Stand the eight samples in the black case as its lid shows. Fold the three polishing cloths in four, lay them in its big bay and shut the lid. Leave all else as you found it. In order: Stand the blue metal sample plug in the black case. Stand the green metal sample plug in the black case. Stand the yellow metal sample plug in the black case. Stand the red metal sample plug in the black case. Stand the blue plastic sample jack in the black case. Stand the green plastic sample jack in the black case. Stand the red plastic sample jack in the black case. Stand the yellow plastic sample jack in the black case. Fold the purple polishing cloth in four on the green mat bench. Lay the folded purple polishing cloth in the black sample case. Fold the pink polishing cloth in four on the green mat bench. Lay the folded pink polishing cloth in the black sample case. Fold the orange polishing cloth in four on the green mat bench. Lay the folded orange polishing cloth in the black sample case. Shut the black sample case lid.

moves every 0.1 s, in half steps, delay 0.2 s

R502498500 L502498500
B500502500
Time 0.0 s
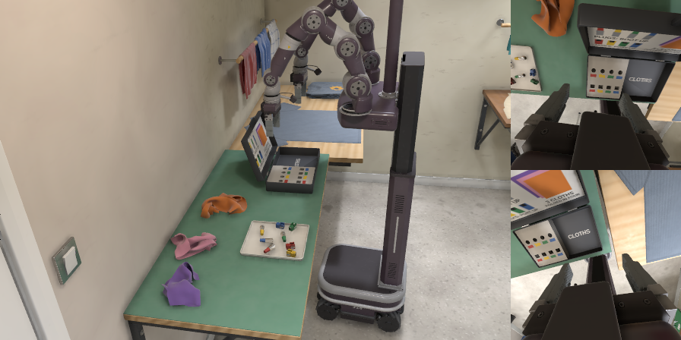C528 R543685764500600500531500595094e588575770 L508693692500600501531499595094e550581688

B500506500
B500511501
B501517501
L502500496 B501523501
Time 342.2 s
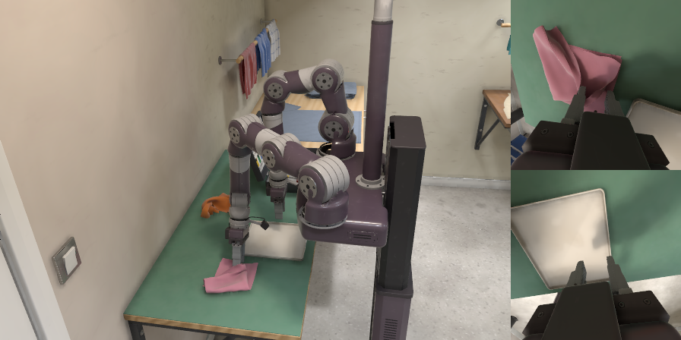C528 R509744608501600501521499598041e513618606 L471758557493595471520530593044e485636561

L504498504506500499500
hold
hold
hold
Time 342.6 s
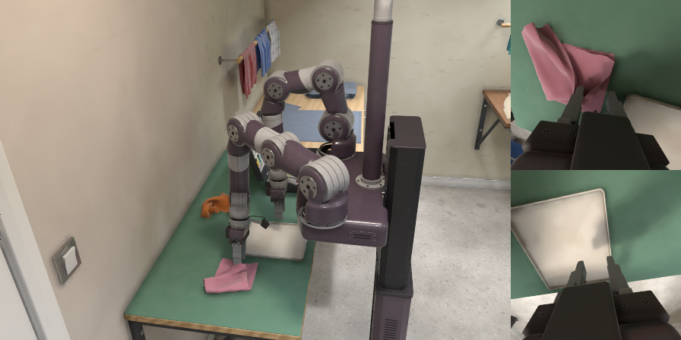C528 R509744608501600501521499598041e513618606 L471758559494597477520524595044e484634560

L500488500504500500500
L500472502508500501500
L494456501513502505500
L487448493513502509500
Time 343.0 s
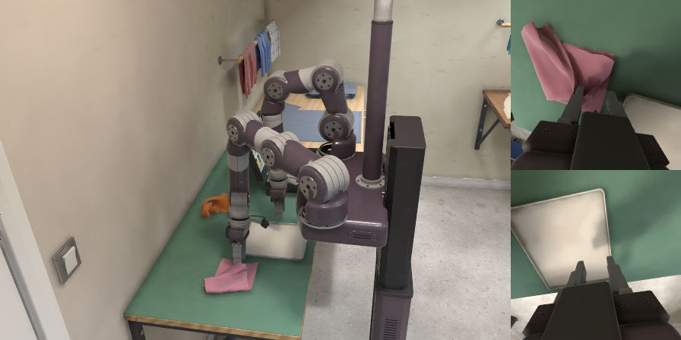C528 R509744608501600501521499598041e513618606 L471756559494597479520522595044e484631559

L471444479515502510500
L457446463516502512500
L448456452513502511500
L441468447509502511497
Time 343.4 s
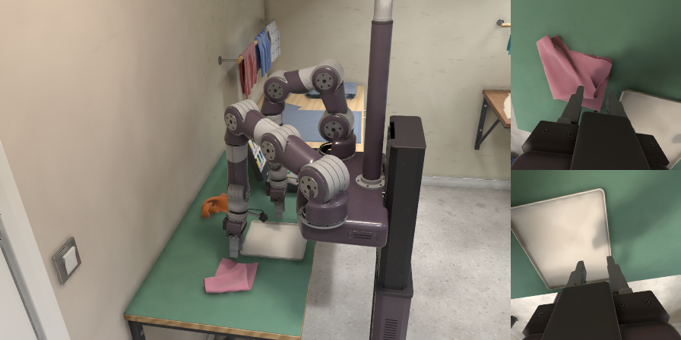C528 R509744608501600500521499598041e513618606 L466745557487599489521514597044e481619552

L435480445507502509500
L435488445507500507500
L444492454505500505500
L460496466503500506500
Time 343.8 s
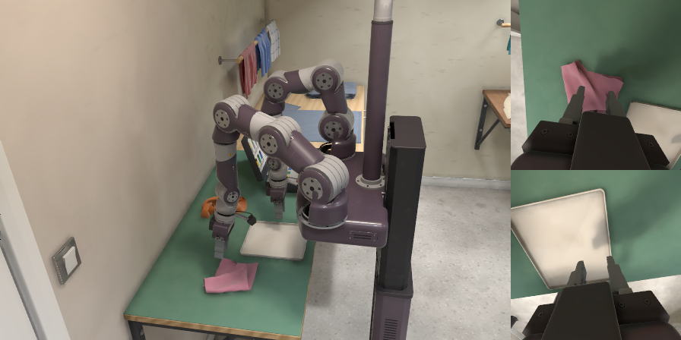C528 R509744608501600501521499598041e513618606 L453739546480598496521508597041e475615538

L480498482
hold
hold
hold
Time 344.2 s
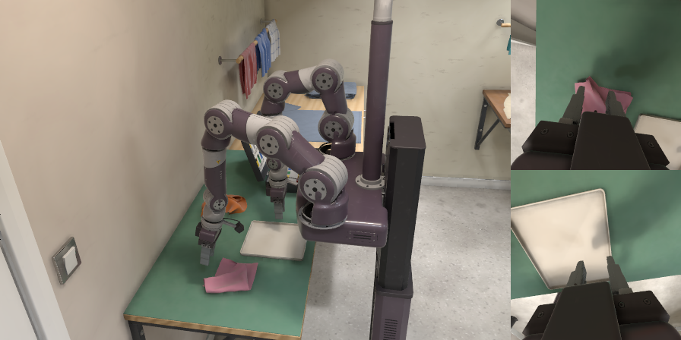C528 R509744608501600501521499598041e513618606 L445739540478597498521506598041e472615533

hold
hold
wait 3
L511502505500492500497
L519504510498484498494
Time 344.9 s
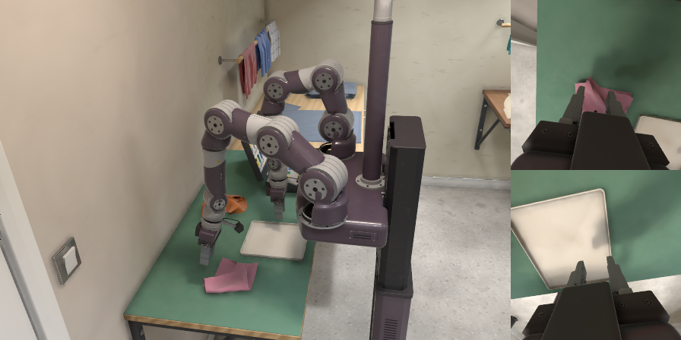C528 R509744608501600501521499598041e513618606 L446739540477597498521507598041e472615534

L526506517498476498500
L531506521496470498500
L533508522496468496500
L535512524497468494497
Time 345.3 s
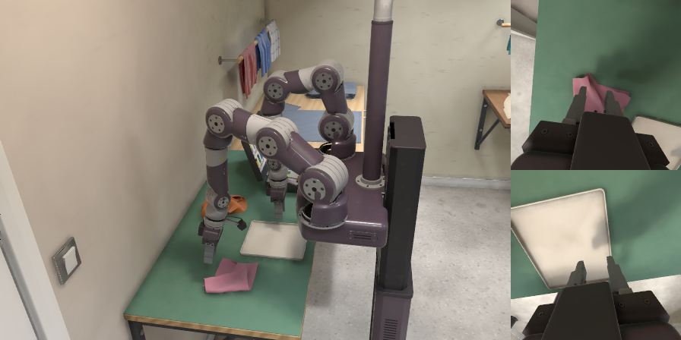C528 R509744608501600501521499598041e513618606 L449740543479598494508508599035e474616540

L535516524497468494500
L537520524497468494500
L539522524499468492500
L539524524499468492500
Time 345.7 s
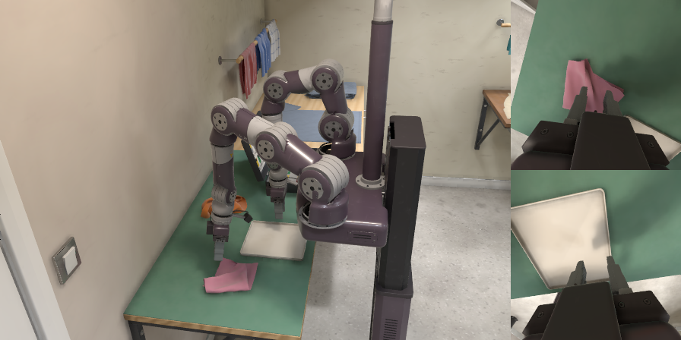C528 R509744608501600501521499598041e513618606 L456743548485598487485511598032e477620548

L535522520499474494500
L526516515501480494500
L515508506
hold
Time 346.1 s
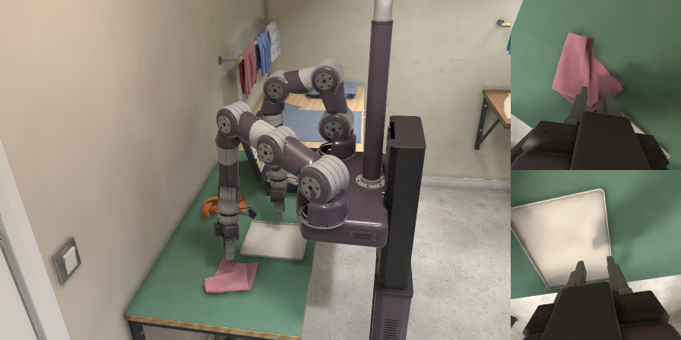C528 R509744608501600501521499598041e513618606 L464748554494598483465513593032e479624552

hold
hold
hold
L500504496504498504500
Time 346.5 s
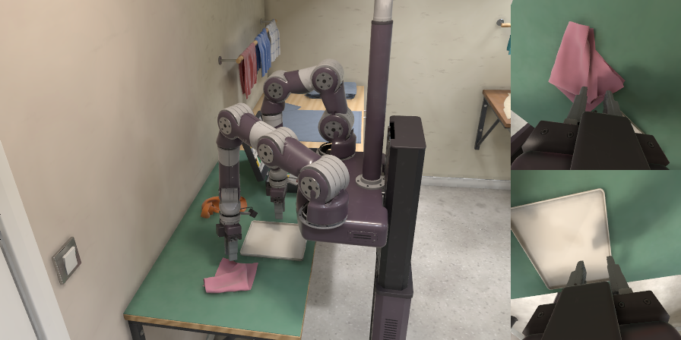C528 R509744608501600501521499598041e513618606 L465749554495599484464513592032e479625552

L502512496509498507497
L505516495513498507500
L505516495515498506500
L507520493517496506500
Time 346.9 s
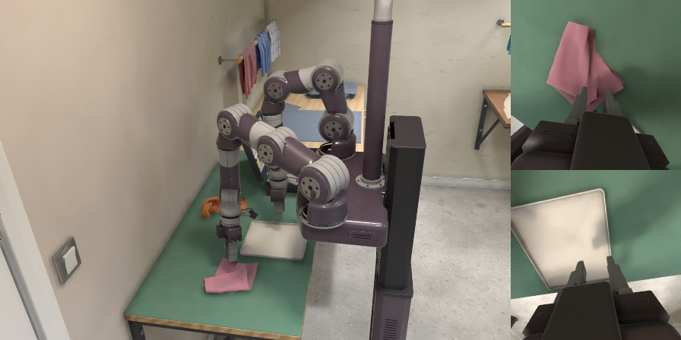C528 R509744608501600501521499598041e513618606 L464751554492599488462508592029e478626552

L509526493515496506500
L511530489513498507500
L509532489
L507530491
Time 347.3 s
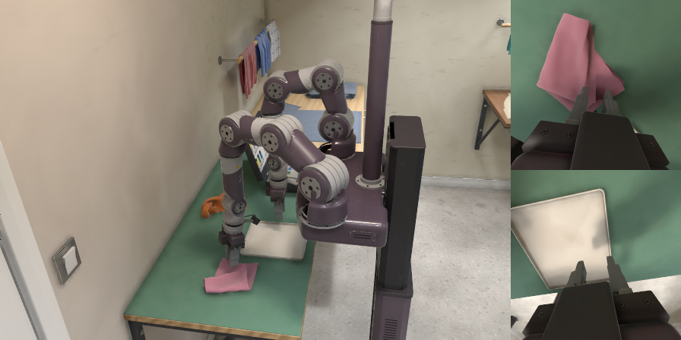C528 R509744608501600501521499598041e513618606 L465756553487599498460497592029e483632545

L505524493
L504514496
L504504498
hold
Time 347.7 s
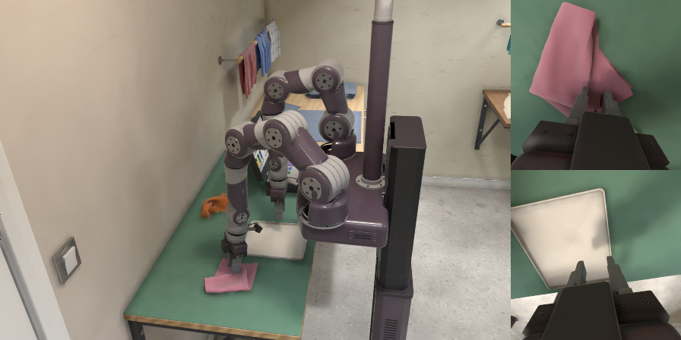C528 R509744608501600501521499598041e513618606 L466761552486599500460495592029e484637543

hold
hold
hold
L504500496500498500493
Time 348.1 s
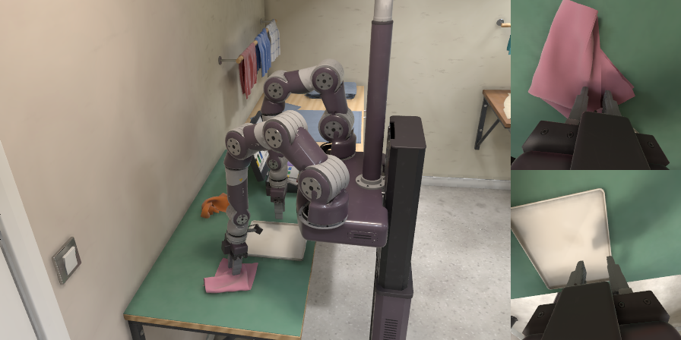C528 R509744608501600501521499598041e513618606 L466762552486599500460494592029e484637543

L503500494500498500488
L503498494
L503498494502500500491
L505500493500500500491
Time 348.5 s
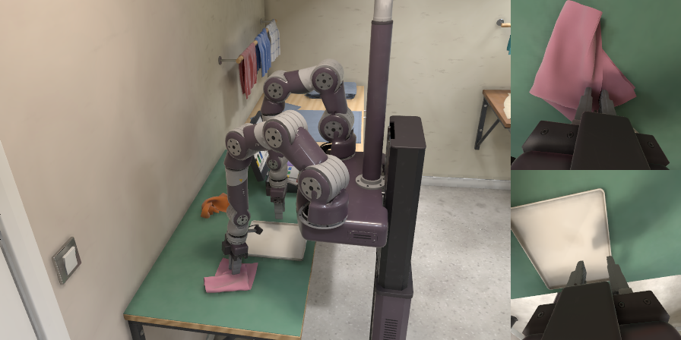C528 R509744608501600501521499598041e513618606 L466762551486599500459495591017e484637542

L505500491500500500497
L505500491
L505500493
L505500493
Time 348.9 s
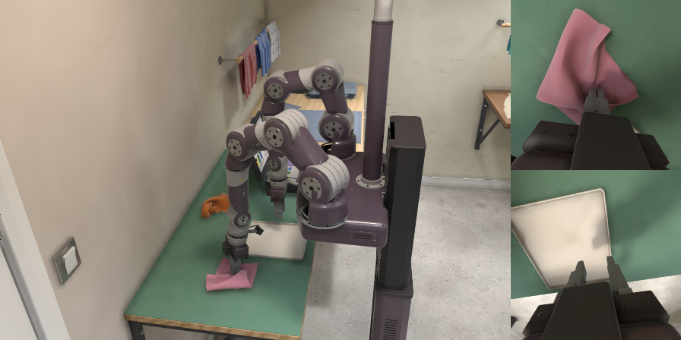C528 R509744608501600501521499598041e513618606 L467762550486599500460494591002e485637541

L503500492
hold
hold
hold
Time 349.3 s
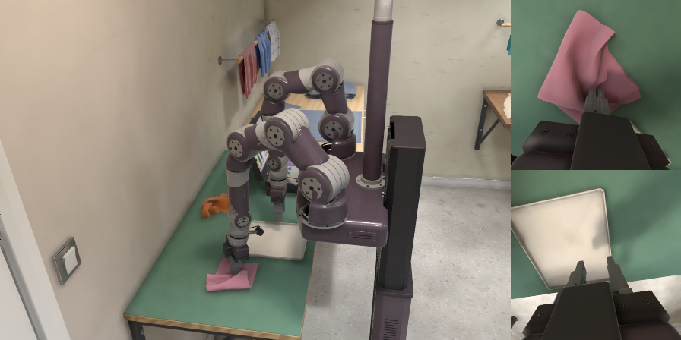C528 R509744608501600501521499598041e513618606 L467762549486599500460494591002e485637540

L504494500498504500500
L506488501496508498500
L506482501492512497500
L508480501491514495500
L508480503489516493500
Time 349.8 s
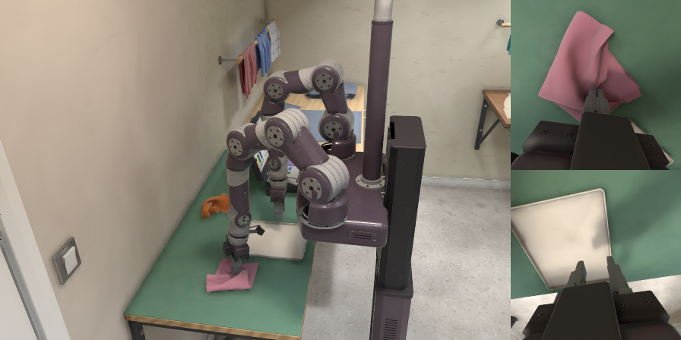C528 R509744608501600501521499598041e513618606 L468760549487599499463496593002e484634543

L510482503489516495500
L512486501489516495500
L512488501489516495500
L512490501489518495500
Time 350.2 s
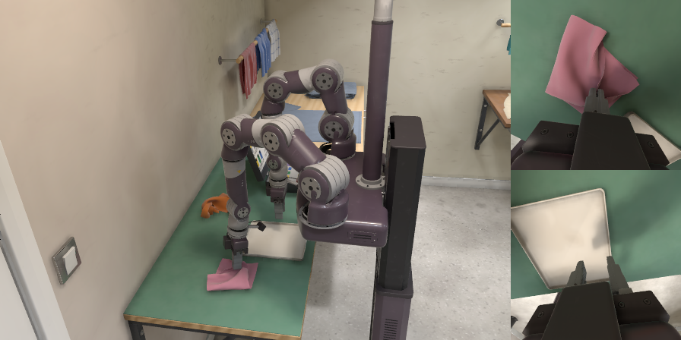C528 R509744608501600501521499598041e513618606 L469756550490599493474505596002e480630550

L510490501490518497500
L510492501490518499500
L510492501490518497500
L512492501490520497500
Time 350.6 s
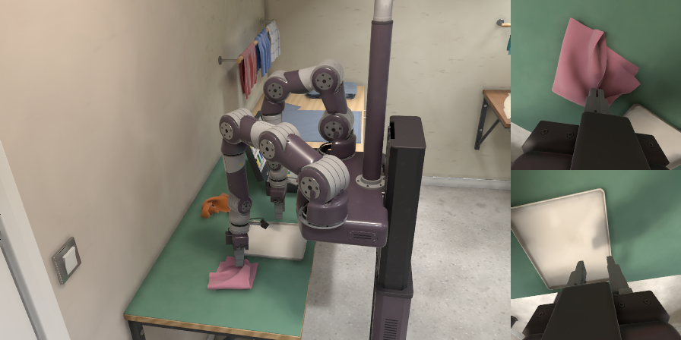C528 R509744608501600501521499598041e513618606 L471754550492599486486513598002e481629555

L512492501488520497500
L510494501488520499500
L510494501488518499500
L508494501492514499500
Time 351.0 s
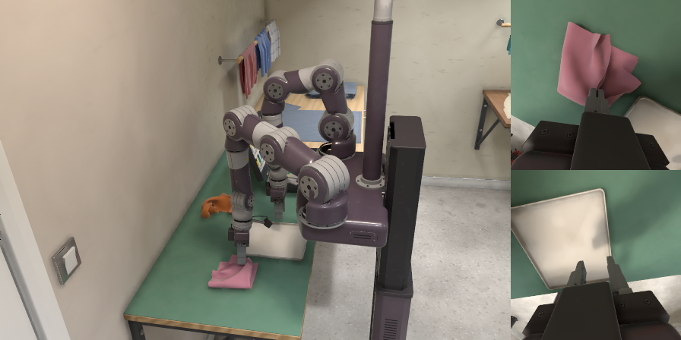C528 R509744608501600501521499598041e513618606 L474753551491597479500521598002e484628558

L508494499494510501500
L504496498496506500500
hold
hold
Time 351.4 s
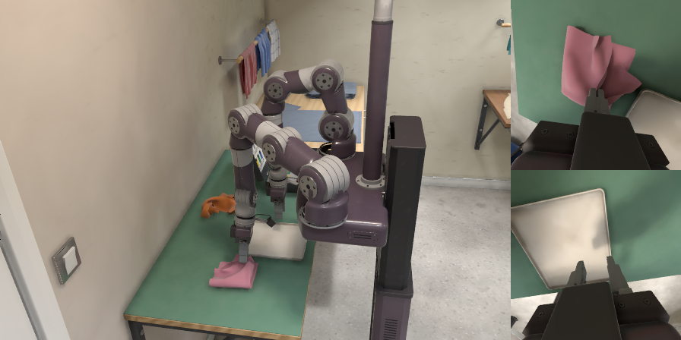C528 R509744608501600501521499598041e513618606 L475752551489596474509527596002e486628560

hold
L502500500496502500500
L502500502490504501500
L500502502486504502500
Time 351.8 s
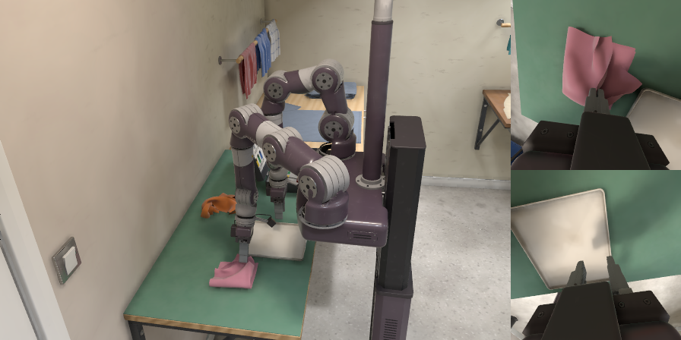C528 R509744608501600501521499598041e513618606 L475752551489596473510528596002e487628561

L500502502482504502500
L500502502482506502500
L502502502482506502500
L502504502482504504500
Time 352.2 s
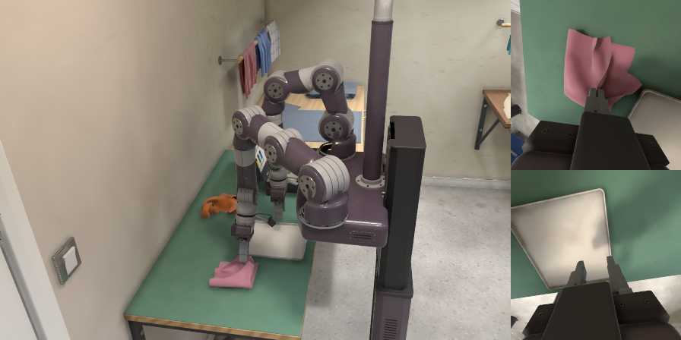C528 R509744608501600501521499598041e513618606 L475753552488592463513538592002e490632564

L500504502482504504500
L500504502482504504500
L500504504482504504500
L502506502484504504500
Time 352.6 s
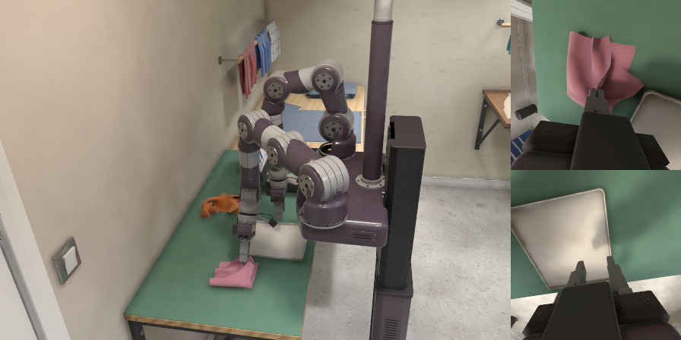C528 R509744608501600501521499598041e513618606 L475753553485587452515550585002e493638567

L502506502484504504500
L500506502484504504500
L502504502484504504500
L502504502488504503500
